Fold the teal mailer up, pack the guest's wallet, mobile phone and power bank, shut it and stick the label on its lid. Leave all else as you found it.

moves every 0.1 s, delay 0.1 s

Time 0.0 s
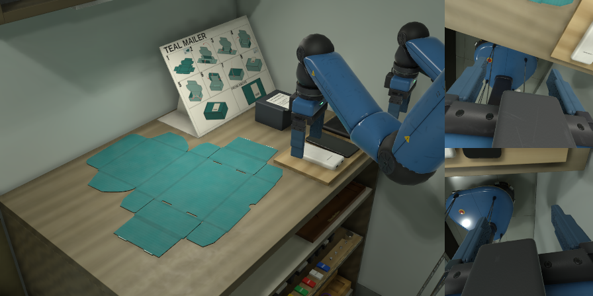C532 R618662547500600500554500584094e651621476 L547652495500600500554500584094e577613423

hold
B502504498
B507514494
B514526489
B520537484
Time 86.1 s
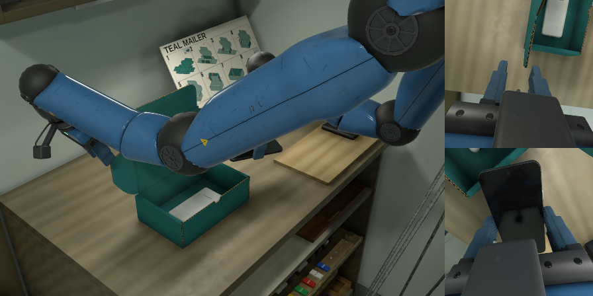C532 R512668515491599509454487588072e585622471 L433643471528589536574504433035e486597409

R462498470500485498500
R461499466499486498500
R460500463499488498500
R461502463499488497500
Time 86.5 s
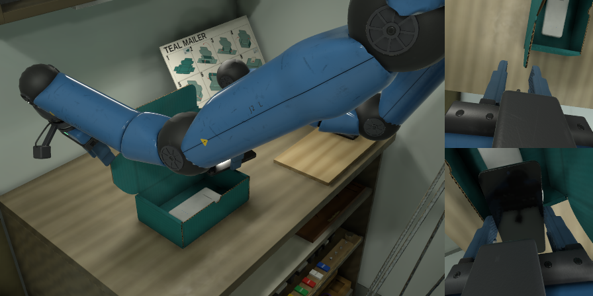C532 R497667503492599507437489576072e576619470 L433643471528589536574504433035e486597409

R464507466498489497500
R476524476497493497500
R488539487497497496500
R496539495497499497500
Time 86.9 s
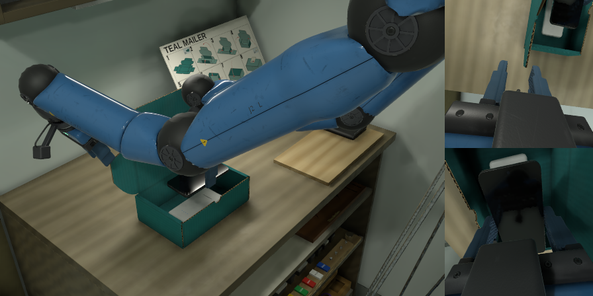C532 R482673489496600504425495566072e562611468 L433643471528589536574504433035e486597409

R499530500498500499500
R501521501499500499500
R501513501499500499500
R501506500
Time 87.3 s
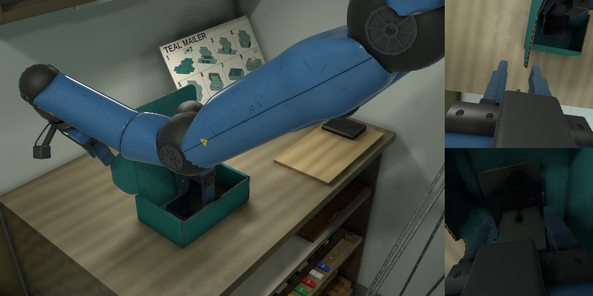C532 R481687488500600501424500565072e555605470 L433643471528589536574504433035e486597409

R501501500
hold
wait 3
R500500500500500500514
hold
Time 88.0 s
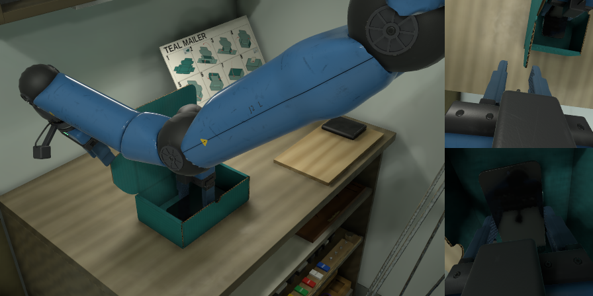C532 R481689488500600500424500565072e554604470 L433643471528589536574504433035e486597409

hold
hold
hold
hold
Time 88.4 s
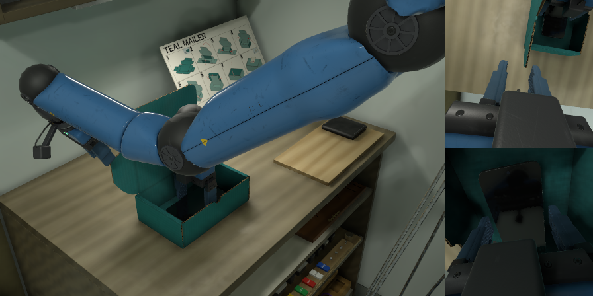C532 R481689488500600500424500565086e554604470 L433643471528589536574504433035e486597409

R500489500501500501500
R500470500502500502500
R503457501502501503508
R510455508502504503500
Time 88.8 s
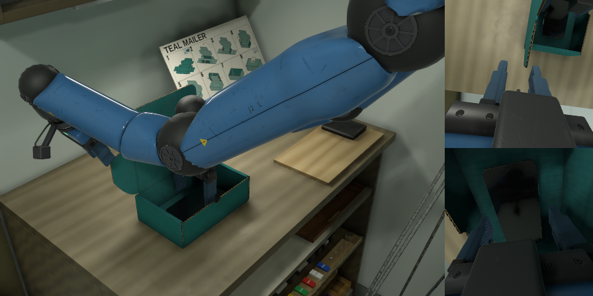C532 R481681488498600502424497565093e557607469 L433643471528589536574504433035e486597409

R519462517502507503500
R529478528501512502500
R537493535500516501500
R540500538499517500500
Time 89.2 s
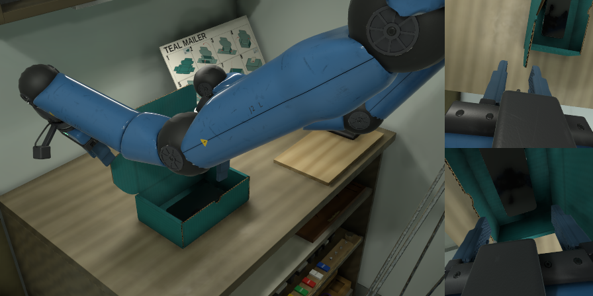C532 R490667497494600505435493575094e568615469 L433643471528589536574504433035e486597409

R541501538499517500500
R542501537499517500500
R543502536499517501500
R543503535500517501500
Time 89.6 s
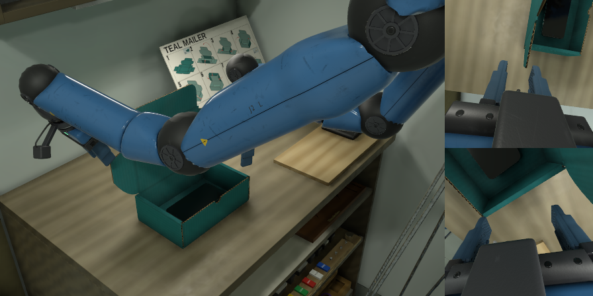C532 R508668514494600504456494590094e580620473 L433643471528589536574504433035e486597409

R543503535500517500500
R543503535499517500500
R542503535499517501500
R543504535499517501500
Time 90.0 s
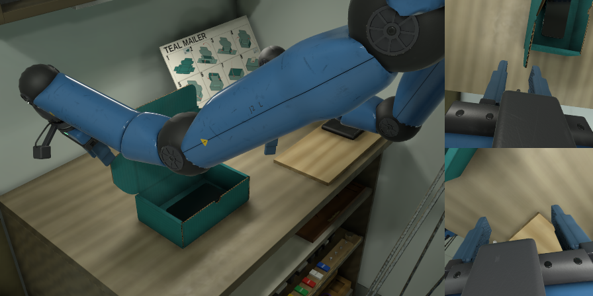C532 R527669529494600504481495598094e590623475 L433643471528589536574504433035e486597409

R543503535500517500500
R542504534500517500500
R541504534500516500500
R542503534499516501500
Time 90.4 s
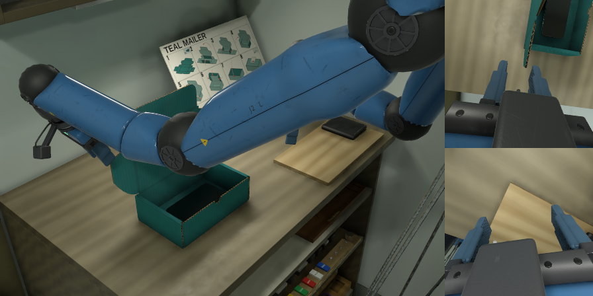C532 R546671544494600505507496600094e597624478 L433643471528589536574504433035e486597409

R542503534499517501500
R542503535500517500500
R543503535500517500500
R543502535500517501500
